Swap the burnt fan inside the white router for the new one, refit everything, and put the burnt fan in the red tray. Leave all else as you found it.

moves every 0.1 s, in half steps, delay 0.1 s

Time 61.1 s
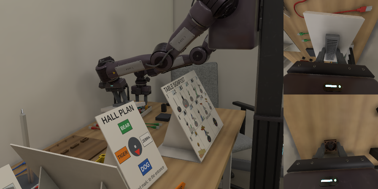C513 R500615669500600500592500460039e579535629 L477590603531593519422514561036e524526545

hold
hold
hold
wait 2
R505496496
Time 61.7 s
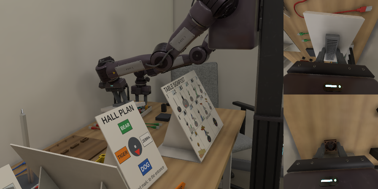C513 R500615669500600500592500460039e579534629 L477590603531593519422514561036e524526545

hold
hold
hold
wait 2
Re486492496
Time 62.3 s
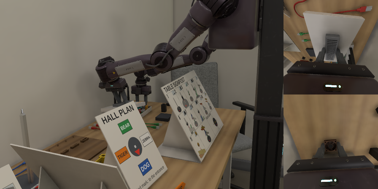C513 R500615668500600500592500460039e579535629 L477590603531593519422514561036e524526545

R503492497
R502482496
R505466496
R512450495
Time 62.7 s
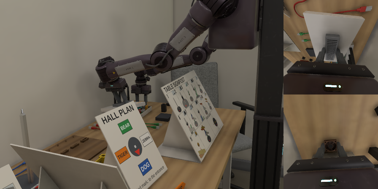C513 R500613668500600500592500460039e579535628 L477590603531593519422514561036e524526545

R531446493 L508496504501500502500
R552450488 L515496519503496503500
R573456481 L525498539504490505500
R585462477 L535502562506484508500
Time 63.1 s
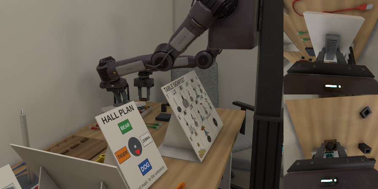C513 R506602667499600500592501460039e587541624 L478590605530593520421513560036e526527546

R591472475 L544504578509480508500
R592482470 L546506587510480510500e522516498
R593492468 L540510583512480508500e508508494
R592502463 L534516570512484505500e503504495
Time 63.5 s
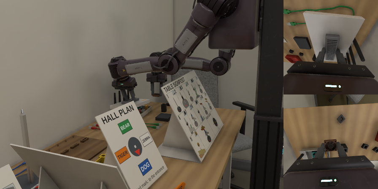C513 R525596661499600500592501460039e605548616 L487592622521593529413505549036e533532546

R593506462 L523518553511488504500
R595506461 L511518530507494502500
R592504461 L503512510504498502500
R592504461 L500504500503498500500
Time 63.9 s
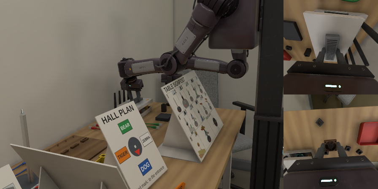C513 R546596654499600500592501460039e624550606 L492596634516592536409499541036e534532546

R592504461
R590506462
R589506463
R589504463
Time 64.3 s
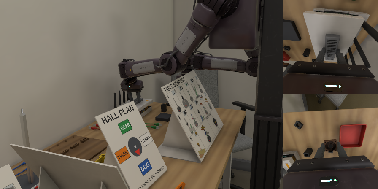C513 R566598645499600500592501460039e642546594 L492597635515591538409499541036e534532546

R577502468
R555502475
R531502485
R513500494
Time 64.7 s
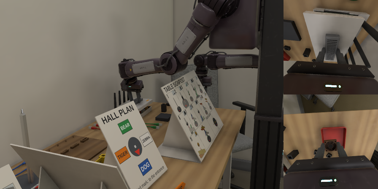C513 R583599639499600500592501460039e653537581 L492597635515591538409499541036e534532546

hold
hold
hold
hold
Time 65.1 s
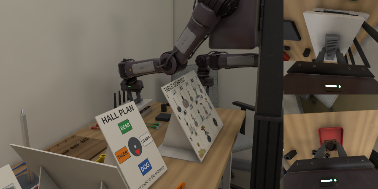C513 R584599638500600500592500460039e654536580 L492597635515591537409499541036e534532546

hold
R500500497 L500498497
hold
R500500497
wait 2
L499502498
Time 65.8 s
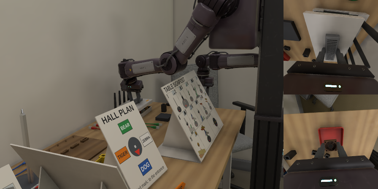C513 R584599638500600500592500460039e654536580 L492597635515591537409499541036e534532546

L496508501
L494512502
L496514501
L499516498500498500500
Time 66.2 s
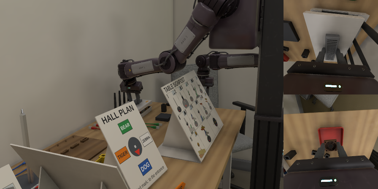C513 R584599638500600500592500460039e654536580 L491599635516591537409499541036e532531547

L500514497
L500512497
L500510497
L502510496
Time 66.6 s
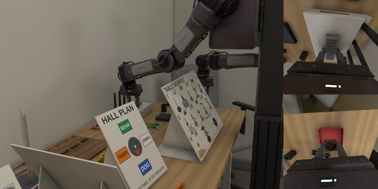C513 R584599638500600500592500460039e654536580 L491603636515591537408499540036e531530547

L502512496
hold
hold
L502504496
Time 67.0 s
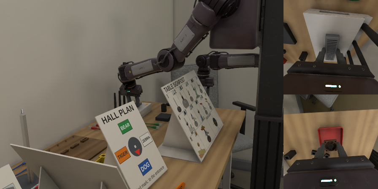C513 R585599638500600500592500460039e654536580 L491603636515591538408499540036e531530547

L502498496
L502496496
hold
hold
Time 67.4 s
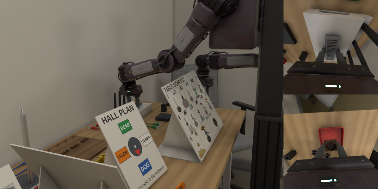C513 R584599638500600500592500460039e654536580 L491603636515591538408499540036e531531547

L502496496500500500518
hold
hold
hold
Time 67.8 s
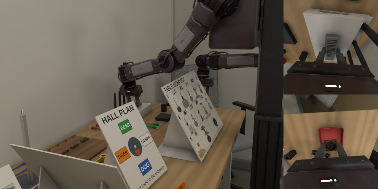C513 R584599638500600500592500460039e654536580 L491603636515591538408499540039e531531547

hold
hold
hold
hold
hold
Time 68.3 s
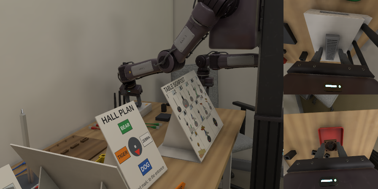C513 R584599638500600500592500460039e654536580 L491603635515591538408499540054e531531547

R502510499 L501486492
R504524499 L499474486
R504542499 L492454478498504501500
R504554499 L484436471498508504500
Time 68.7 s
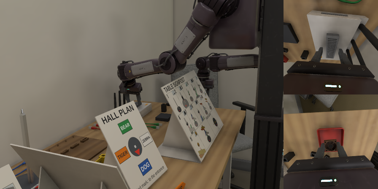C513 R585603638500600500592500460039e653536579 L490599634515591537409499540054e532532546

R503550497 L470420473498514504500e480482511
R502538499 L461414475495520507500e465462524
R500524500 L453410474493522511500
R502510499500502500515 L450416471492518512500e479462528
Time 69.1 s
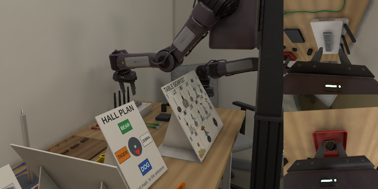C513 R585613638500600500592500460039e651537579 L483581628514593533414495551054e530529548

R502502499500502500514 L446430469491510515500e485474520
R502500499500500500500 L449446472494502515500e489486509
L461460488497498513500e490490500
L478474502501496507500
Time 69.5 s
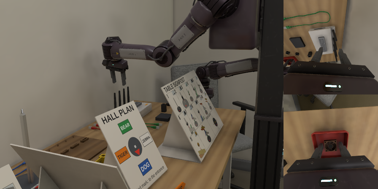C513 R585614638500600500591500459054e651538579 L471568622506596528418489556054e527524552

L491486505501498504500
hold
hold
hold
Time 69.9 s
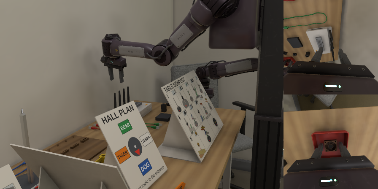C513 R585614638500600500591500459053e650537579 L469565624503596529418486555054e526523552

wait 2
R500490497
R500478497
R503462500
R504448505502500499500
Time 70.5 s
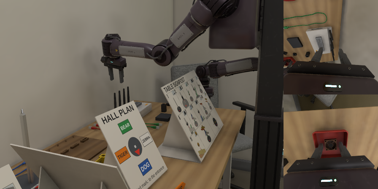C513 R585612638500600500591500459053e651537579 L469565624503596529418486555054e526523551

R506440516503500497500
R508440532503500495500
R511446548505500493500
R515452555508500494500
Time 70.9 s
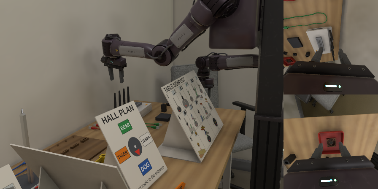C513 R586600642502600502591499459053e653537582 L469565623503596529418486555054e526523551

R513464544508500494500 L500498497
R510478528505500496500
R507490512504500499500
R504496502
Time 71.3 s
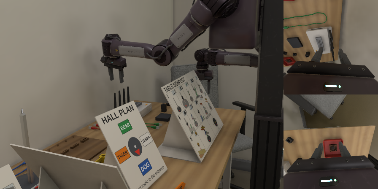C513 R588592652506600506591497459053e652540588 L469565624503596529418486555054e526523551

hold
hold
hold
hold
